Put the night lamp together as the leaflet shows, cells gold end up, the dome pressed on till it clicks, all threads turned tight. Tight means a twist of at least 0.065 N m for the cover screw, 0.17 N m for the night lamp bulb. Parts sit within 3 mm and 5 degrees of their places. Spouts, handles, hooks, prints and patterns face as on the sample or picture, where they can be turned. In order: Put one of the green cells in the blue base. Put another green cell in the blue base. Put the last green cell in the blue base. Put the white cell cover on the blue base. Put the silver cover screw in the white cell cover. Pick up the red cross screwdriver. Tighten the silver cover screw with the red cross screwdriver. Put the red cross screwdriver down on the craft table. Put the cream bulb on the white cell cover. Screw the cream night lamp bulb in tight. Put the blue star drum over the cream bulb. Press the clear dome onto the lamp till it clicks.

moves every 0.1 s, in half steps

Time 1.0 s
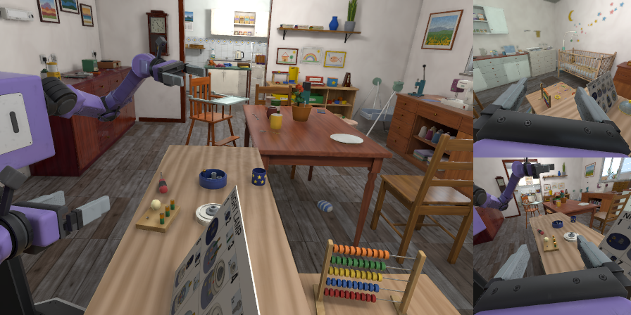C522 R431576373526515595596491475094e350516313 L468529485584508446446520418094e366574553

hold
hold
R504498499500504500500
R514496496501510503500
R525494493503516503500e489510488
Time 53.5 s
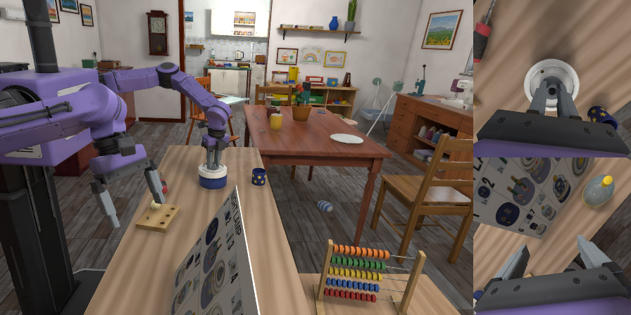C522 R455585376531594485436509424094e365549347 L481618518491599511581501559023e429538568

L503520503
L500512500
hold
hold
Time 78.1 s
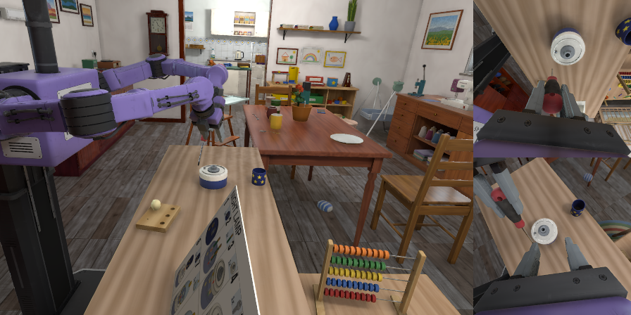C522 R485581493520582553594500465050e428538395 L473582523486591461594500466031e412531592

R540500439 L499484483540498487500
R523500467 L499484483538498487500
R509500486 L501486484538498487500
L501492484538498487500
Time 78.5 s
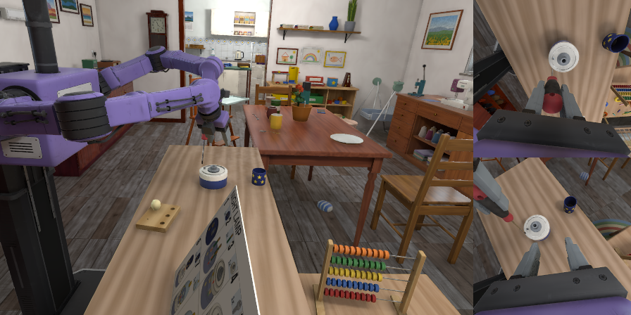C522 R489581487520582553594500465050e427539391 L473580520493598482594501467031e414523586

L501500484536498486500
L500514487526498489500
L498528493514498494500
L499526497
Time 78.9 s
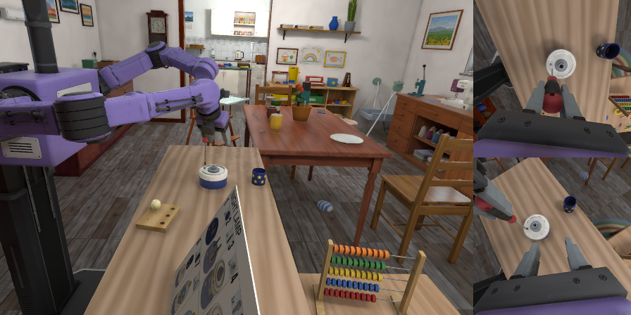C522 R489581486520582553594500465050e427539391 L473583518500600500595500469031e417519579

hold
hold
hold
hold
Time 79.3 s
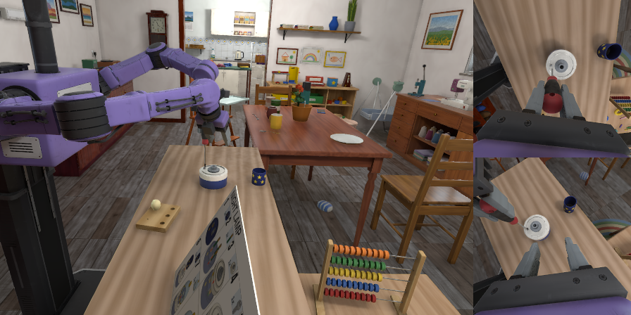C522 R489581487520582553594500465050e427539391 L473584518500600500595500469031e417520579

hold
hold
hold
hold
L497500510
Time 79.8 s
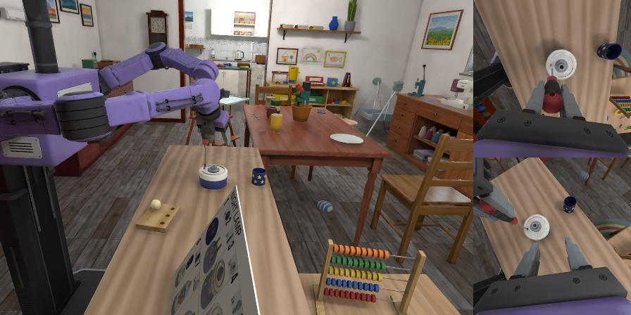C522 R489581487520582553594500465050e427539391 L473584518500600500595500469031e417520579

L496504520
L496508520
L498510512
L499518502500502500500
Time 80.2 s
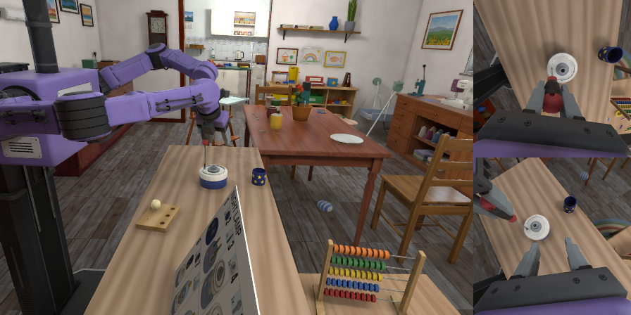C522 R489581487520582553594500465050e427539391 L473586521500600500595500468031e416520581

L501522498500512500500
L501518498500550500500
L502518501500590500500
L504518501500618500500
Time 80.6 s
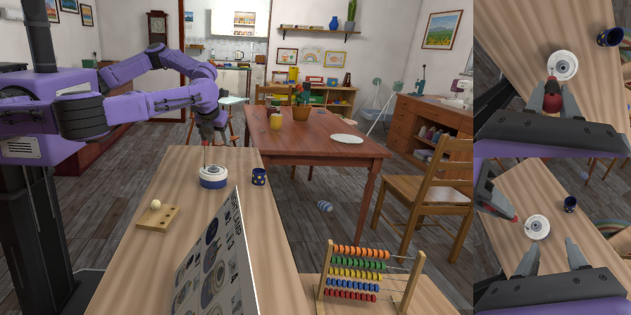C522 R489581486520582553594500465050e427539391 L473586520501600500583500444031e416520581

L504518501499626502500
L502518501500628500500
L502518501500628500500
L502518501500630500500
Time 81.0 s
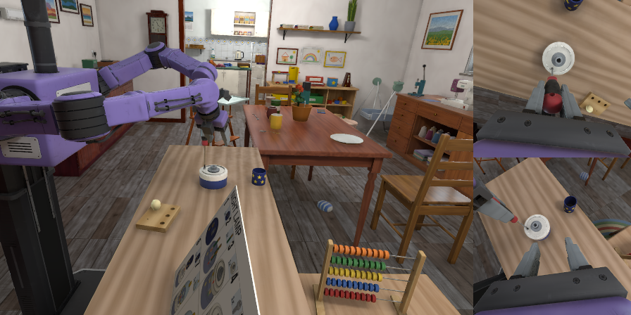C522 R489581486520582553594500465050e427539391 L473586520501600501518500402031e416520581

L504518501499630502500
L503518503499630502500
R504502501 L501518503499628502500
L501518503500628500500
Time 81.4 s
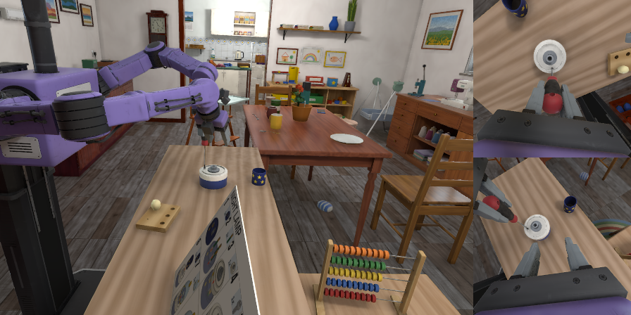C522 R489581486520582553594500465050e427539391 L473586520500600500433501426031e416519580

L502518501500630500500
L502518501499630502500
L504520501499630502500
L503520503499628502500
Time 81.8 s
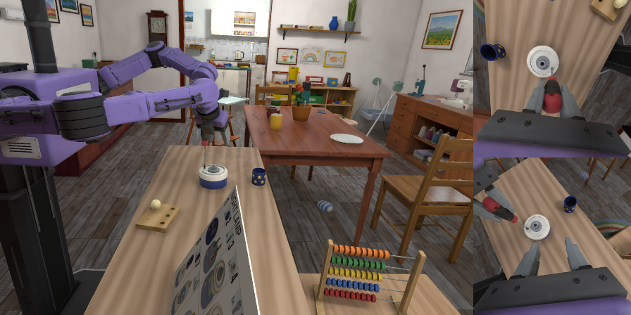C522 R489581487520582553594500465050e427539391 L473586520500600500400500498031e416518580

L501520503499628502500
L501520503500630500500
L501520503500630500500
L503520503499630502500
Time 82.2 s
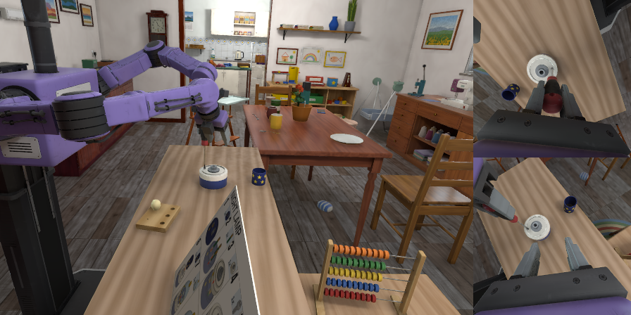C522 R489581487520582553594500465050e427539391 L473586520501600500423500564031e416518580

L503520503499628502500
L504520501499628502500
L502520501500622500500
L502520501500584500500
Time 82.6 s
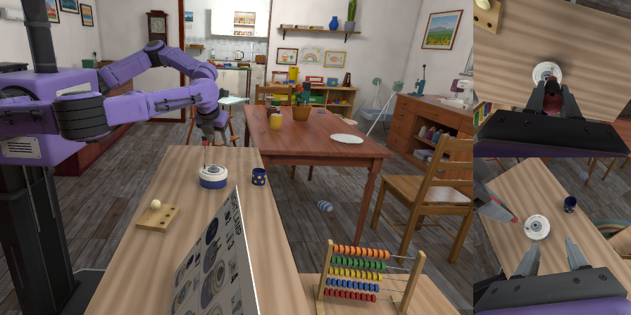C522 R489581487520582553594500465050e427539391 L473586520500600500500500600031e416518580

L502520501500542500500
hold
hold
hold
L501504503
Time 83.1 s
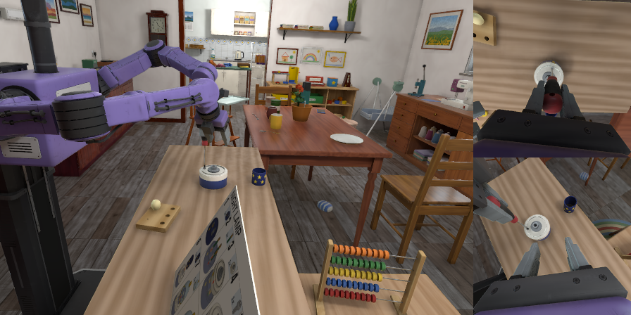C522 R489581487520582553594500465050e427539391 L473586520500600500510500600031e416518580

L501492503500492500500
L500488500500456500500
L500488500500414500500
L499494497500386500500
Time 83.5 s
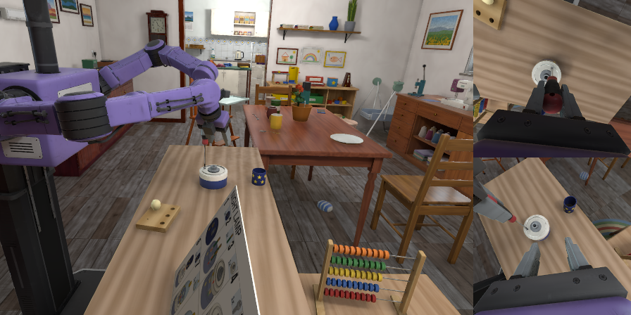C522 R490581487520582553594500465050e427539391 L473585520500600500476500597031e415517580

L499498497500376500500
L500500500500374500500
L502500501498374499500
L500500500498374499500
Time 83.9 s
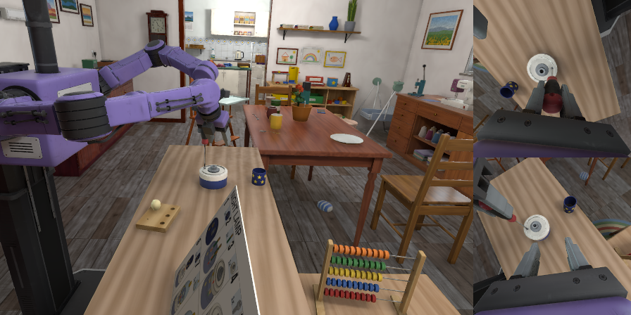C522 R490581487520582553594500465050e427539391 L473585520500600500414500551031e415517580

L500500500500374500500
L500498500500374500500
L500498500500374500500
L500500500500374500500
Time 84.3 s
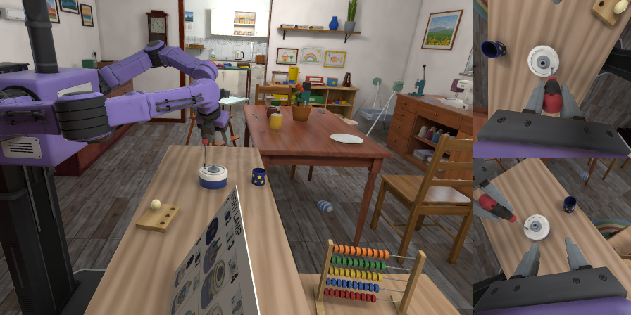C522 R489581487520582553594500465050e427539391 L473585520500600500404500473031e415518580

L499500502500374500500
L499500502500374500500
L500498500500374500500
L500500500500374500500
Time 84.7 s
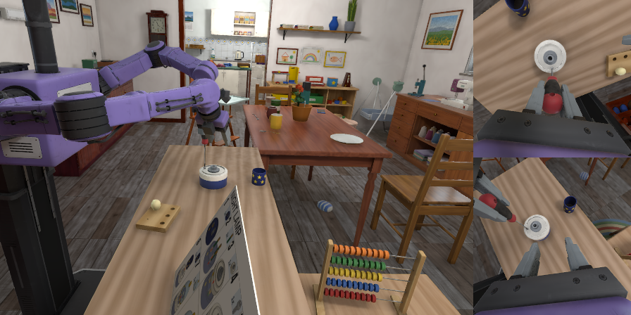C522 R489581487520582553594500465050e427539391 L473585520500600499452500412031e415518581

L500500500502374501500
L498500499500374500500
L498498499500374500500
L498498499500374500500
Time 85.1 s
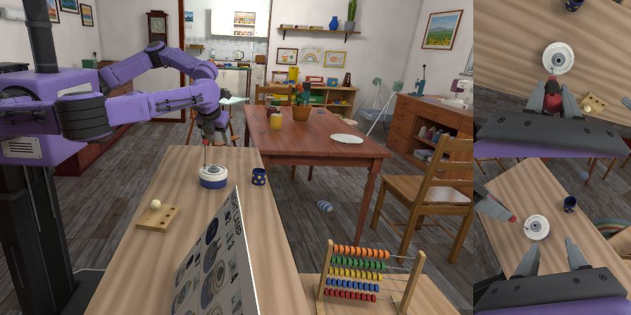C522 R489581487520582553594500465050e427539391 L473585520500600500520500402031e415519581

L499498502500374500500
L500500500500374500500
L500500500500374500500
L498500499500374500500
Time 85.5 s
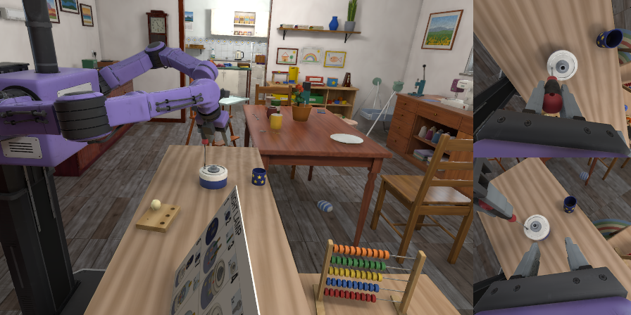C522 R489581487520582553594500465050e427539391 L473585521500600500589500455031e415519581

L498498499500382500500
L498500499500420500500
L500500500500462500500
L500500500
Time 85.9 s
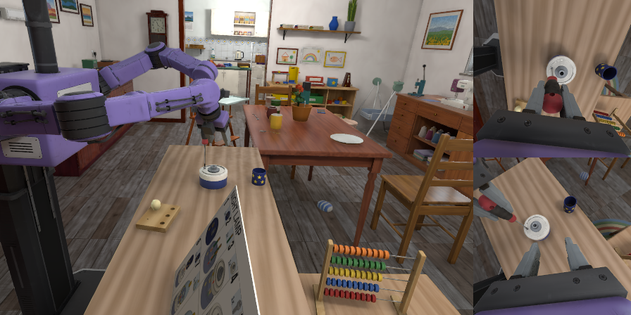C522 R489581487520582553594500465050e427539391 L473585521500600500600500499031e416519581

L500498500500498500500
hold
L498502499
L498514499500502500500
L500524500500510500500
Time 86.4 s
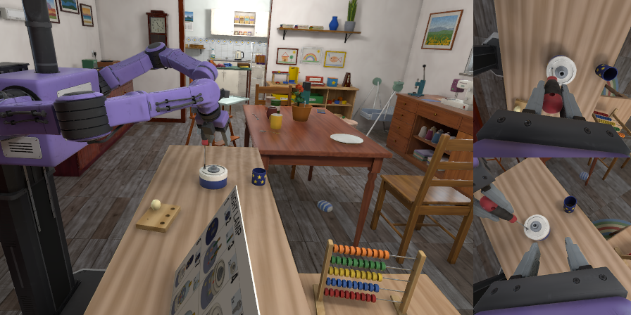C522 R489581487520582553594500465050e427539391 L473586520500600500600500499031e416520581

L500522500500548500500
L500516500500588500500
L502518501499616502500
L504518501499624502500
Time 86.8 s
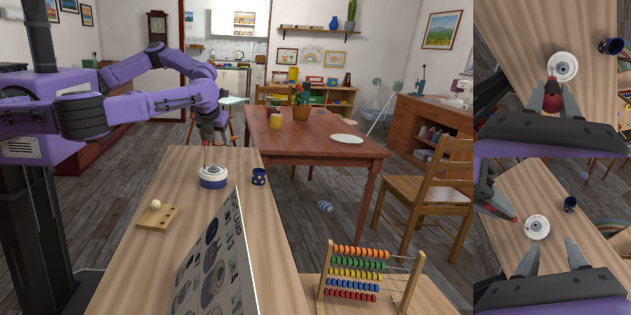C522 R489581487520582553594500465050e427539391 L473586520501600500585500448031e416520581

L502518501499626502500
L501518503500628500500
L501518503499628502500
L502518501499628502500
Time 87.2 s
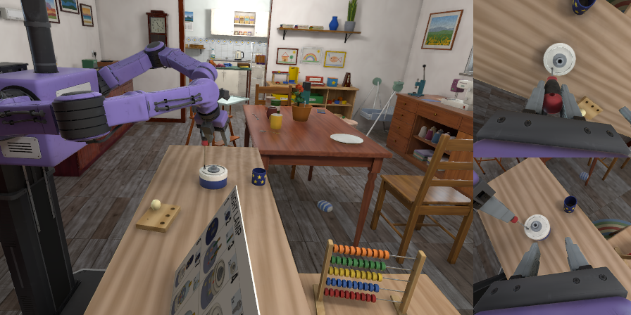C522 R489581487520582553594500465050e427539391 L473586520501600500522500402031e416519581

L502518501499626502500
L502518501499626502500
L501518503499626502500
L501518503499628502500
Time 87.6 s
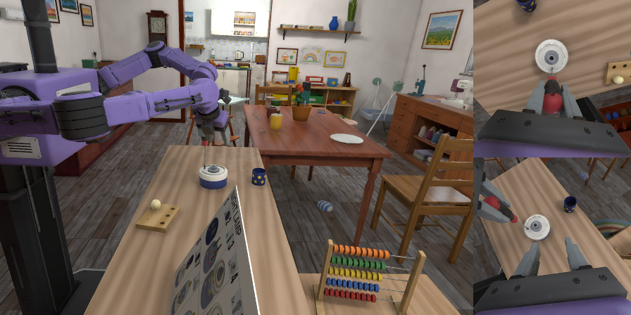C522 R489581487520582553594500465050e427539391 L473586520500600500454501411031e416519580

L501518503499628502500
L502518501499628502500
L502518501499626502500
L502518501499626502500
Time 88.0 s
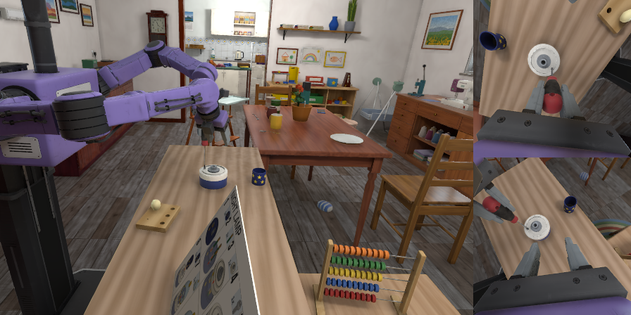C522 R489581487520582553594500465050e427539391 L473586520500600501402500481031e416518580

L501518503499626502500
L499518502499628502500
L499518502499628502500
L501518503499628502500
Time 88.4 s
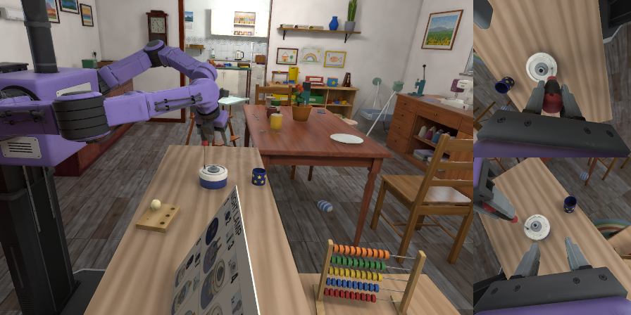C522 R489581487520582553594500465050e427539391 L472586520501600501418500557031e416518580

L501518503499626502500
L501518503499626502500
L501518503499626502500
L501518503499620502500
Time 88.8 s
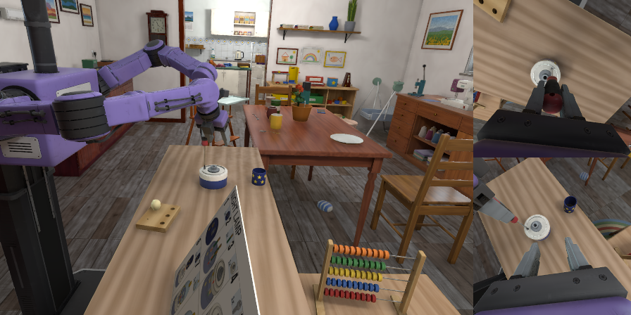C522 R489581487520582553594500465050e427539391 L472586520500600500483500599031e415518580

L502518501499584502500
hold
hold
hold
hold
